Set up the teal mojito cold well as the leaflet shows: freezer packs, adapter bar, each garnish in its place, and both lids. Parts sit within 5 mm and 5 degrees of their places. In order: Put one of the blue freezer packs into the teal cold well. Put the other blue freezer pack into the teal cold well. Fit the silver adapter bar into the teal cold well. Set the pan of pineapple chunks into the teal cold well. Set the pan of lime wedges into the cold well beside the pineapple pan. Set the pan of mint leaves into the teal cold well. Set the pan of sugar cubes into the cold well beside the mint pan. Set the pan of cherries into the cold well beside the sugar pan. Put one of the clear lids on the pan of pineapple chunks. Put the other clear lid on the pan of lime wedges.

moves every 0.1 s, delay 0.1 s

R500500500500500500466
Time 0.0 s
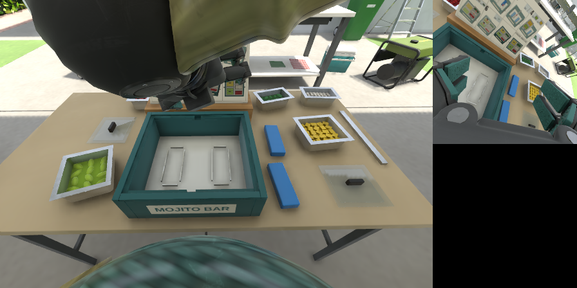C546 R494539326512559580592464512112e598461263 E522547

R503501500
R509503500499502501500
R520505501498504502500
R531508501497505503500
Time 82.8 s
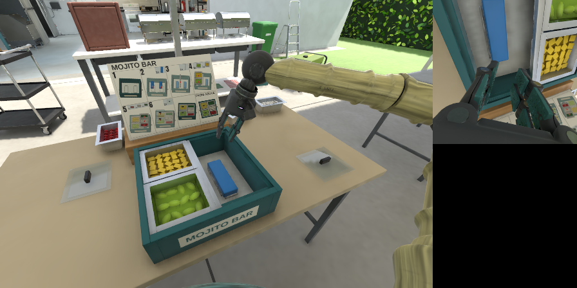C539 R508588382464593503407464504033e640551336 E492539

R518505551502515501500
R517505551501514501500
R517505550501514502500
R517504551502515502500
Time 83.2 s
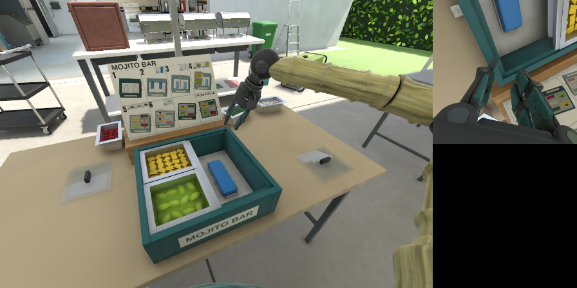C539 R517590407463592512411461526033e639552337 E492539

R517504551502515501500e494506507
R517504551501515501500e492504508
R517505551501515501500e491502508
R518504550502515501500
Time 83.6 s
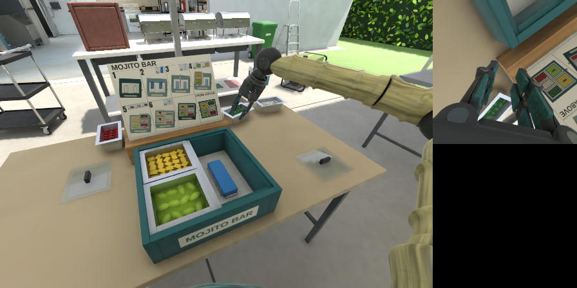C539 R523591427465591520419460542033e636553340 E492539

R518504551502515501500
R517504550501514502500
R517505550501514502500
R517511549502514501500
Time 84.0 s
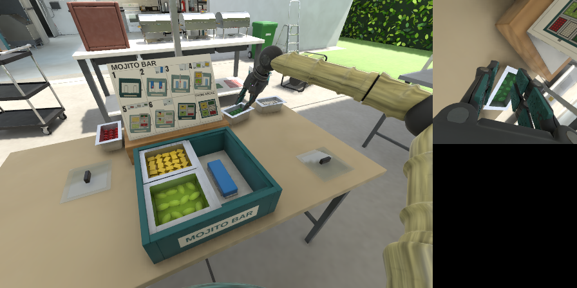C539 R532593452467590528433457560033e629554345 E492539

R515519544502513501500
R509528530502510501500
R505534516501506500500
R502529506
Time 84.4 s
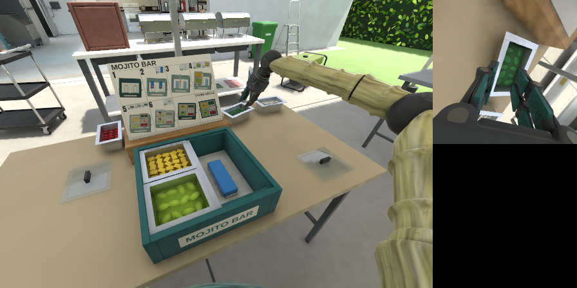C539 R536602465470590533442455568033e625557349 E492539

R499519502
R499507500
R499502499
R499500499
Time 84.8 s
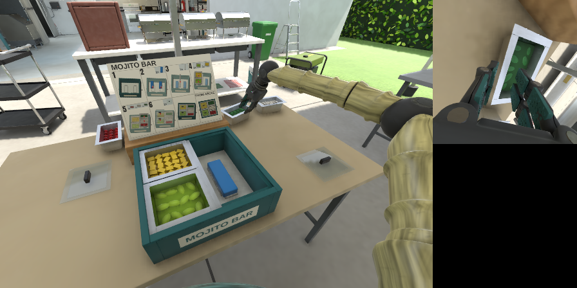C539 R537609467471589534443455569033e625559350 E492539

hold
hold
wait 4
R498503501
R497508502
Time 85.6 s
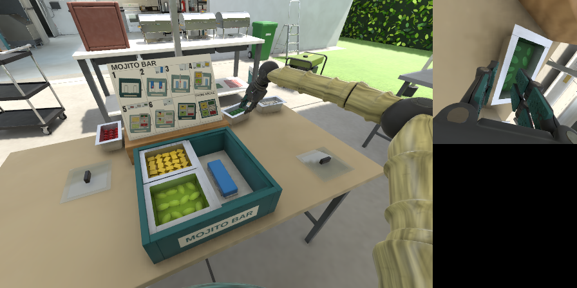C539 R536609467471589534443455569033e624560350 E492539

R495515504e496510504
R494520506
R494520507
R494517506
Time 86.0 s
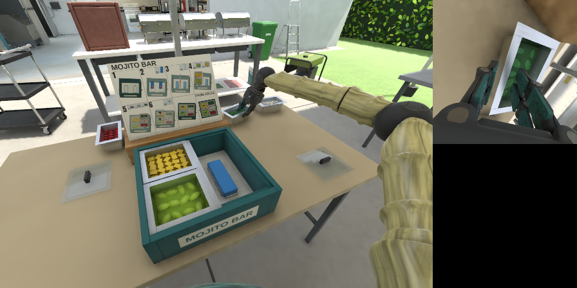C539 R534617469471590534443456569033e622564352 E492539

R495511504
R497507502
R499503501
hold
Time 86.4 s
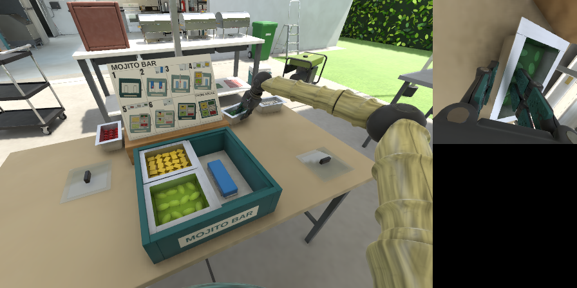C539 R533621471471589534443455569033e620565353 E492539

hold
R499499499500500500467
hold
hold
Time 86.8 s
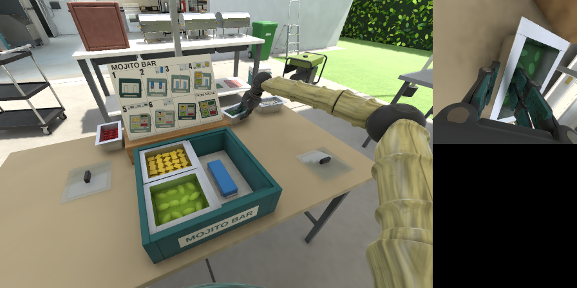C539 R533621471471589534443455569013e620565353 E492539

hold
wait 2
R500494500
R500487499
R501475496
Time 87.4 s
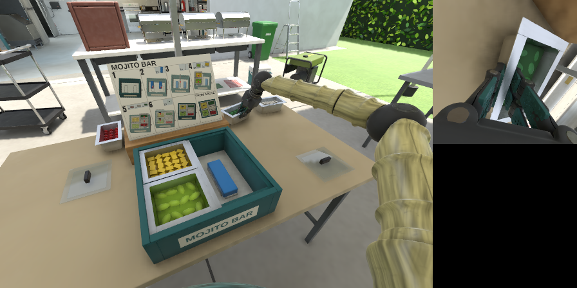C539 R533619470471590533443456569013e620564353 E492539

R503466491
R510463479501501500500
R515467468
R519471461500502500500
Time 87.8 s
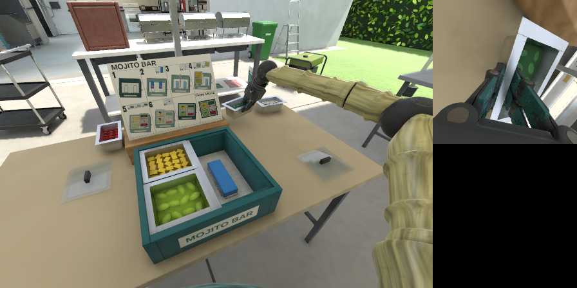C539 R537605462472589535443455569013e628558347 E492539

R519475458
R517478456499502501500e533497472
R515478455499502501500
R510479454499502500500
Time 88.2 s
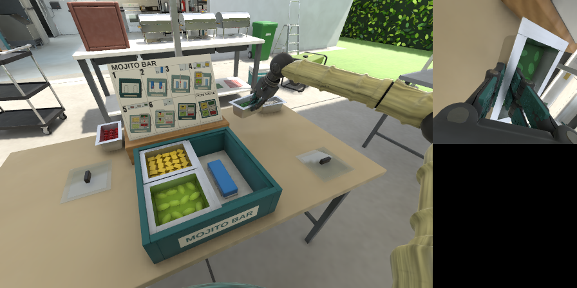C539 R545595443472589536446455571013e642555334 E492539

R504480452499503500500
R495482451500503500500
R488485452500503500500
R481488453499504500500
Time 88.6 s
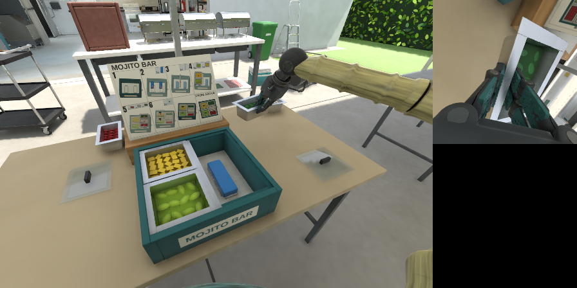C539 R544587422475589537449455573013e651552324 E492539

R474490456499504500500e502495496
R468493459499504500500
R464495463500504500500
R461497465500504500500
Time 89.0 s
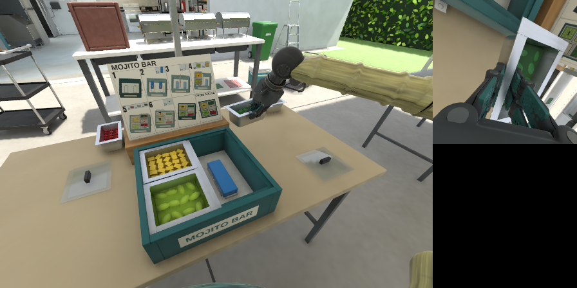C539 R532584404477589539454455577013e650548324 E492539

R458498466500504501500
R457499468500503501500
R457499468499503500500e476487520
R458499468499504500500
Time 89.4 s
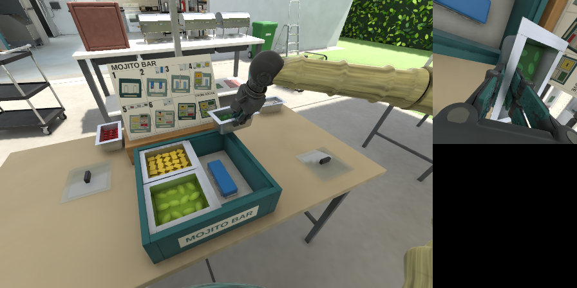C539 R514584390479589540459455579013e641542332 E492539

R459500469500504500500
R464503472501503501500
R471507478500502501500
R484510487
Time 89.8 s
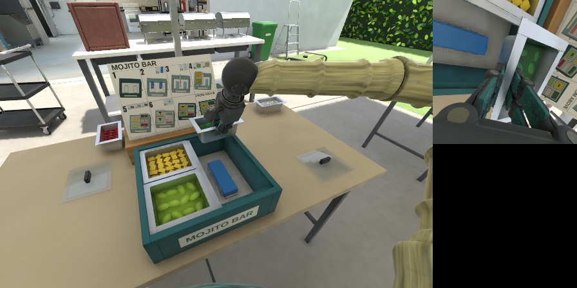C539 R499586378481589541463455582013e630535339 E492539

R494510495500500500500
R499506499
hold
hold
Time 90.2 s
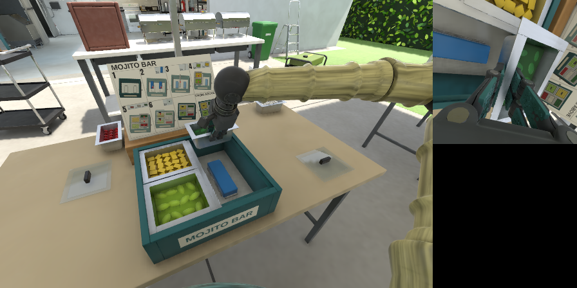C539 R497589376481589541463455582013e628536340 E492539

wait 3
R501500500
hold
R501499500
R500499500
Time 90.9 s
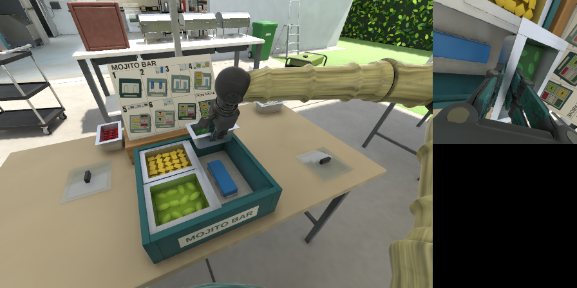C539 R498589377481589541463455582013e628536340 E492539

hold
R499500500
R498505499501500500500e500506503
R498512499
R498522499502501501500
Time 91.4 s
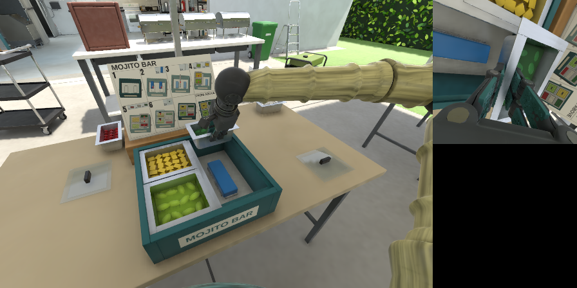C539 R497591377482589541463455581013e628538341 E492539

R498529498
R498529497501500501500
R499526497
R500519498
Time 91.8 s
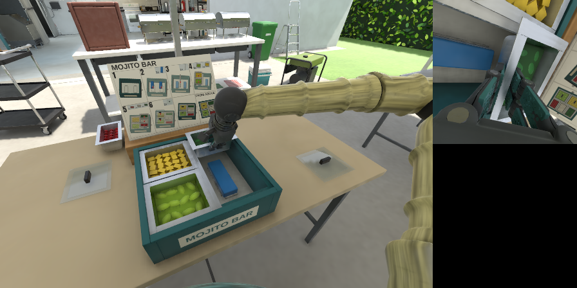C539 R497605376481588542465453581013e628543343 E492539

R500512499
R500507501
R500504502e501505501
R501502501e501504500
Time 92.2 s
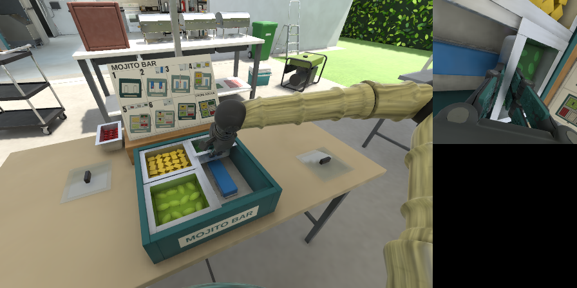C539 R497608376480588543465453581013e628545344 E492539

R501502501e500503501
hold
hold
R500501500
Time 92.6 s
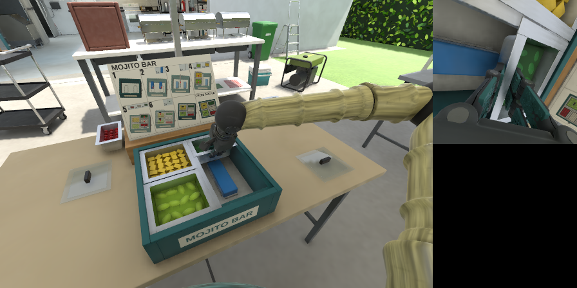C539 R497609377481588543465453581013e628546344 E492539

hold
R500502500500500500517
hold
hold
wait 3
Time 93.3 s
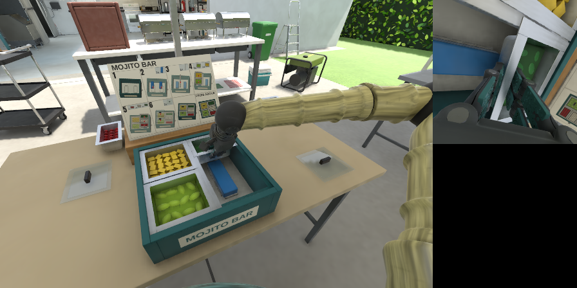C539 R497609377481588543465453581030e628546344 E492539

R500498499
R501494497
R502488495
R503478491
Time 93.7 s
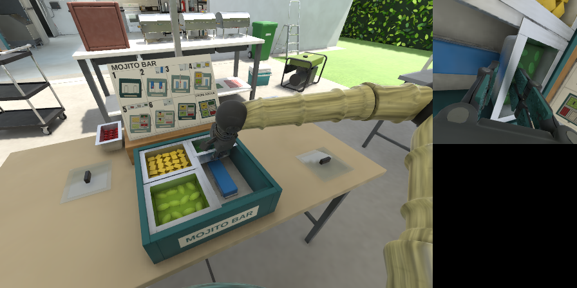C539 R498606375480588543465453581030e629545343 E492539

R505469491500500500503
R510466502
R516469518e514495487
R524482532e517505487
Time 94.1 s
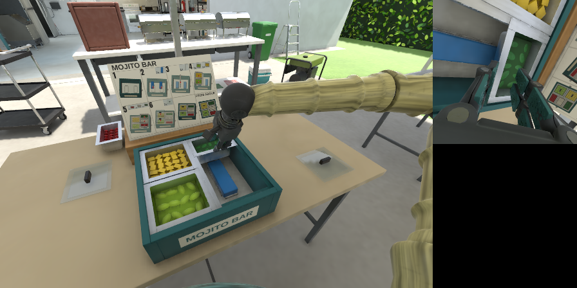C539 R502593377480588543465453581033e633540338 E492539

R529495540e519510487
R531500543500501499500e516512490
R531500542
R531501542
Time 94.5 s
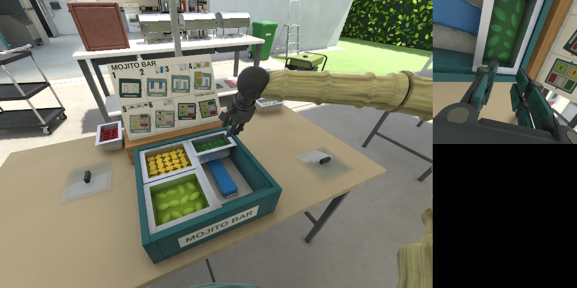C539 R515592395481589542465454581033e641544333 E492539

R533501542500501500500
R532501543
R531501543
R531501542501501499500e504509499
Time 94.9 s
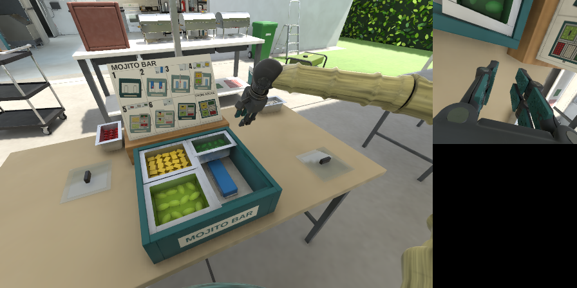C539 R529592414481589542465454582033e645547330 E492539

R531500542e503509500
R531500543
R530501543500501500500
R530500543
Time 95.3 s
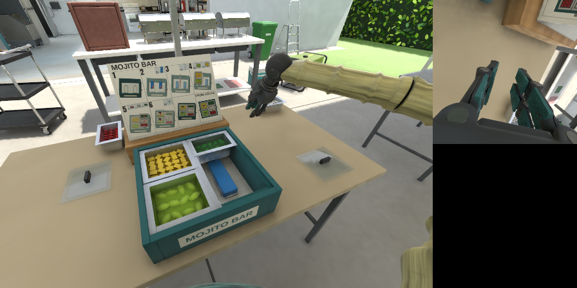C539 R544592436482589541466455583033e645550331 E492539

R530500542
R530500542501501499500
R530500542
R530500542e490506511
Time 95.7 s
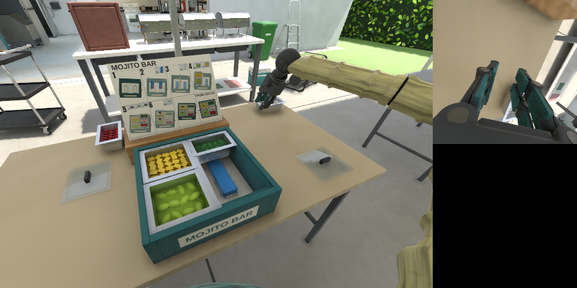C539 R556593452482589541467455583033e642551335 E492539

R530500542501501500500e488506513
R530500543e485504515
R530499543501501499500e483503515
R530499542e480505518
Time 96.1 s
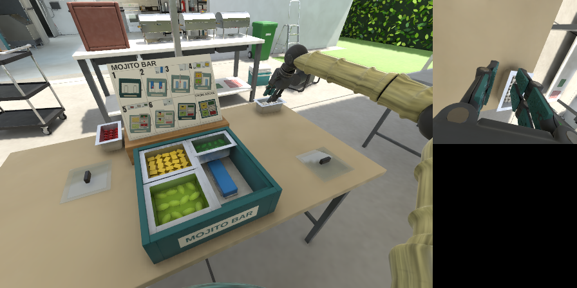C539 R569592471483589541467455583033e635554341 E492539

R530501542501501499500
R529507541
R525515537501501499500
R517525526
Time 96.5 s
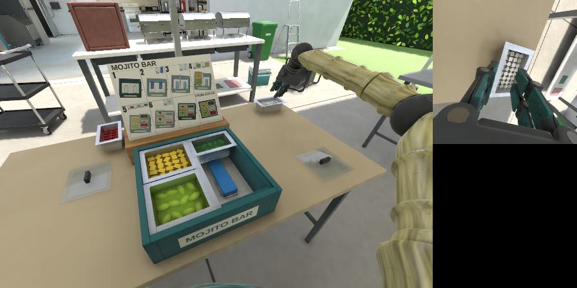C539 R583597490483589541468455583033e624557349 E492539

R509532514501501499500
R503527505
R500517501
R498507499
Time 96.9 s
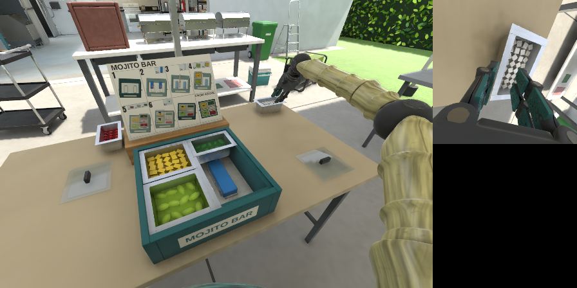C539 R585608493484589542468455583033e622562351 E492539

hold
hold
hold
R499504501
R498509503
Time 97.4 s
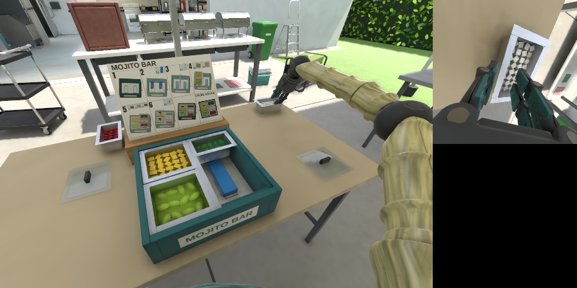C539 R585608493484589542468455583033e622563351 E492539

R497517506
R496522508
R497521508500501500500
R497518507
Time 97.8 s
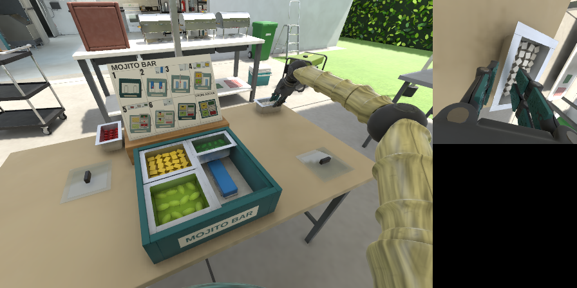C539 R584616496484589542468455584033e618567354 E492539

R497512505500500500500
R497507504
hold
R499500500
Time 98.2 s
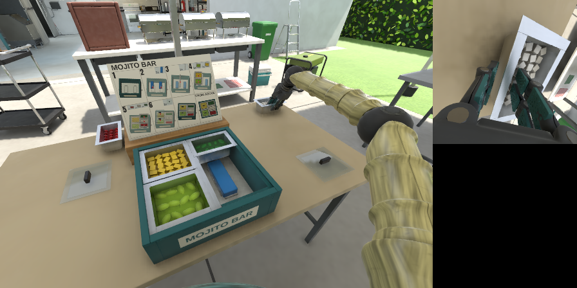C539 R583621498484589542469455584033e616569356 E492539

R500499499500500500467
hold
hold
hold
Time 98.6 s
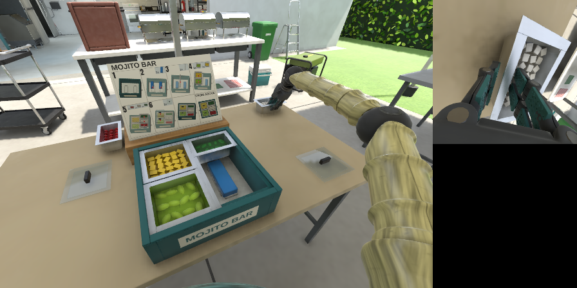C539 R583621498484589542469455584013e616569356 E492539

hold
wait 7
R499492499
R499484499
R498471498
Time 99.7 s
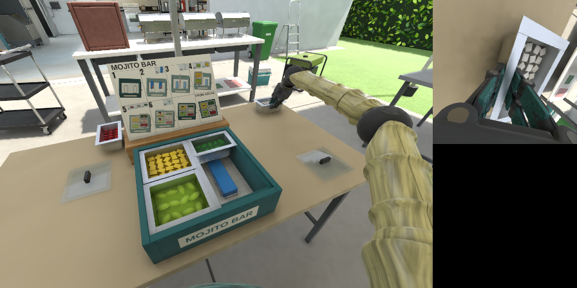C539 R583619498484590541469456584013e616567355 E492539

R496461495
R491454485
R486457474
R480467463
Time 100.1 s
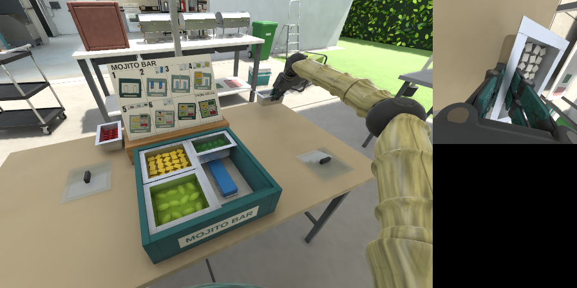C539 R579602492484590542469456584013e621559352 E492539

R476480457
R475487454500499501500
R474490452500498501500
R474490451e526498478
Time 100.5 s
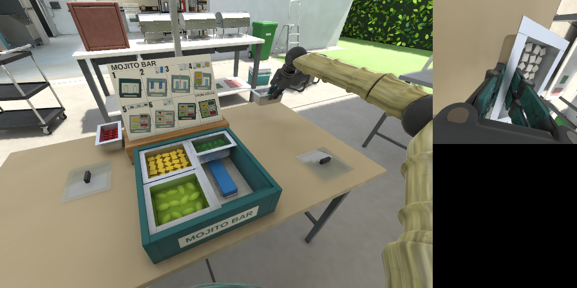C539 R569596472484589542468455583013e634554341 E492539

R475490451
R475491452
R474490452
R473490452
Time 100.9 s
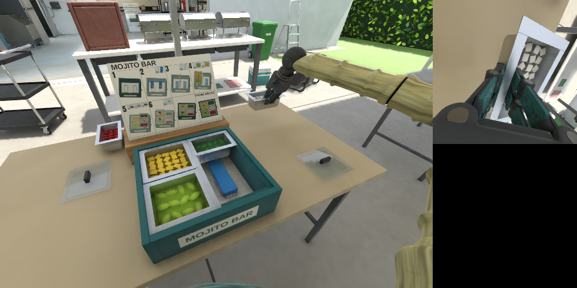C539 R558591449484589542468455583013e643552333 E492539

R473490452500499501500
R472490452
R473490452e510499489
R473491452500498500500e508499491
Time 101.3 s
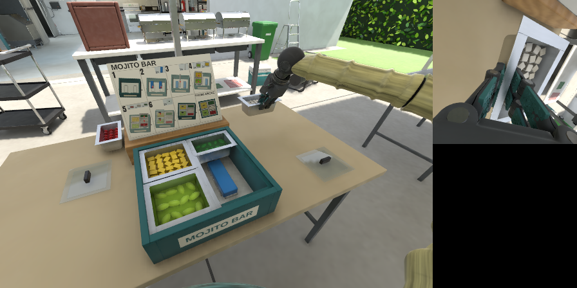C539 R548588430483589542467455583013e648550327 E492539

R473491452
R473490451
R474490452
R473490452
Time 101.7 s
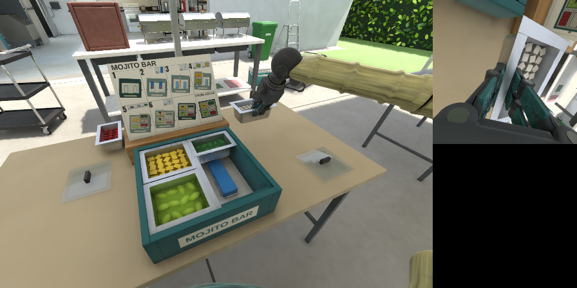C539 R537584407483589542466455582013e651547324 E492539

R473491452499499501500
R473491452e498492499
R473490452e496491501
R473490453500499500500e494490503
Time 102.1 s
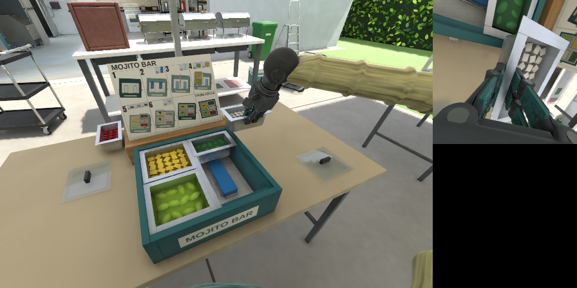C539 R527581389483589541466455583013e650543323 E492539

R472490453
R472491453
R472491453500499501500
R473494452
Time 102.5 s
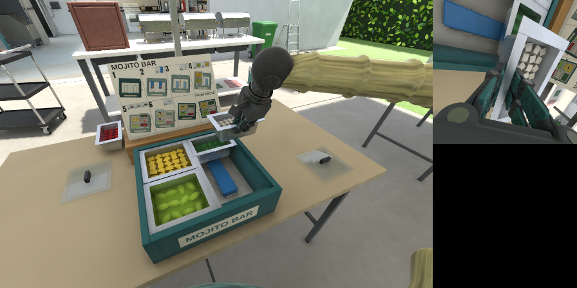C539 R516578368482589542465455582013e645536325 E492539

R476501454500499500500
R483516465500499500500e489496510
R490528476e494507510
R496526489
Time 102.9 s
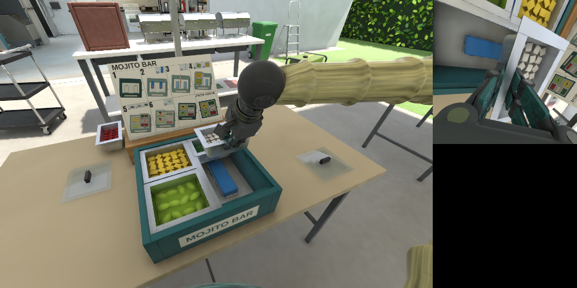C539 R509586352482589541464455582013e640533329 E492539

R499516496
R499507498
hold
hold
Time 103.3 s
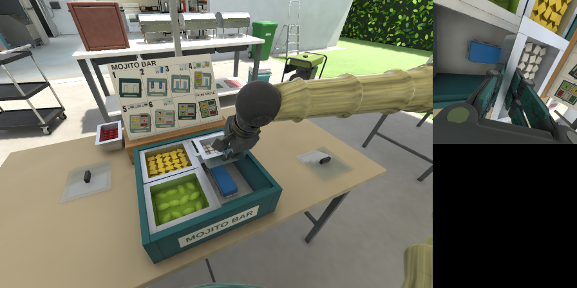C539 R509589352482589541464455582013e639534330 E492539

hold
R500501500
R500508500e501510500
R500516499e501518500
R500521499e501521500
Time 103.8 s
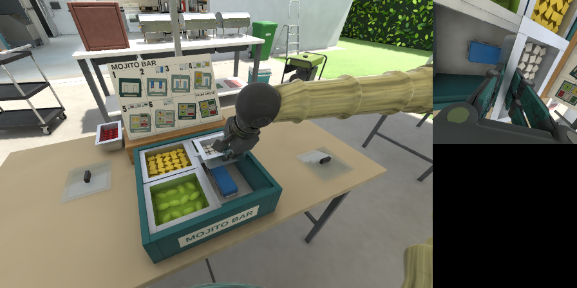C539 R509590352482589541464455582013e640536331 E492539

R499522500e500520500
R499521499e500521499
R500514499e501520498
R500505499
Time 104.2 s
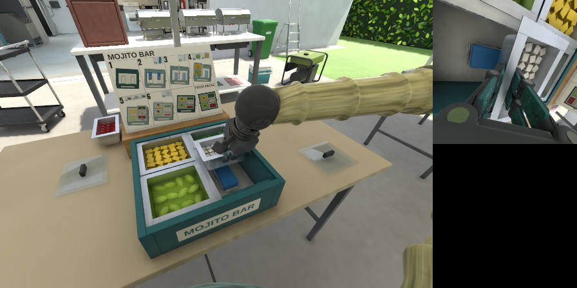C539 R509590352482589541464455582013e640536330 E492539

hold
R499499500
hold
hold
